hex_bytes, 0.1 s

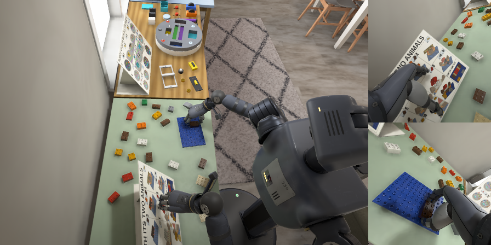R 141 1134 746, -1 100 -3, -99 -1 -16, 41, tips 15 17 124, 23 73 125, 6 73 124, -10 43 56, -22 42 51. L 50 956 258, 0 100 0, 94 0 -34, 96, tips 15 12 123, 21 -106 124, 4 -106 125, -13 -107 122, -28 -104 102. Base. Camera 1159, 6 83 55, 100 -8 0

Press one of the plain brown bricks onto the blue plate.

7FF7F97D2800800800B8E800800800800800800800800800800800800800800800800800800800800800000800800800800800800800800800800800800800800800800800800
